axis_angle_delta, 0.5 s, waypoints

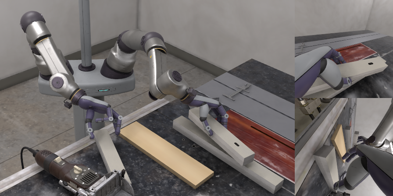R 695 61 945, 81 18 -56, -22 98 1, 80, tips 16 3 137, 27 100 138, 6 99 138, -11 31 88. L 737 470 968, 56 26 -79, 41 -91 -1, 44, tips 17 -20 137, 25 -80 138, 5 -81 138, -14 -81 134. Camera 1963 20 1934, -83 13 -55, 13 99 4

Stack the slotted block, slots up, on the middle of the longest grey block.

right position: 0.0 0.0 0.0; gripper: 8.0; thumb: 0.0 0.0 0.0; index: 0.0 -0.1 0.0; middle: 0.0 0.0 0.0; ring: 0.0 0.0 0.0
left position: 0.4 0.4 0.0; rotation: 0.03 -0.27 0.96 3.6; gripper: 2.9; thumb: 0.3 -3.9 -1.2; index: -0.2 2.1 -0.5; middle: 0.0 1.1 -0.3; ring: 0.0 0.5 -0.1
